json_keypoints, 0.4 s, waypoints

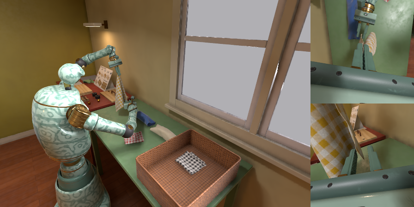R 576 133 169, 27 96 -4, 96 -27 1, 25. L 531 165 430, 13 -34 -93, -95 23 -22, 2. Base. Camera -72 -1158 819, 54 72 -43, 80 -60 0
{"right": {"points": [543.1, 18.0, 173.8, 554.4, 139.4, 168.4, 597.4, 127.1, 168.7]}, "left": {"points": [515.0, 206.2, 542.2, 520.3, 167.8, 428.1, 541.0, 162.9, 432.8]}, "base": [0.0, 0.0, 0.000]}

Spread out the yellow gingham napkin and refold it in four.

{"right": {"points": [542.7, 17.8, 173.9, 558.3, 138.0, 168.5, 592.8, 128.2, 168.7]}, "left": {"points": [514.9, 206.1, 542.2, 521.1, 167.6, 428.3, 540.1, 163.1, 432.7]}, "base": [0.0, 0.1, 0.000]}
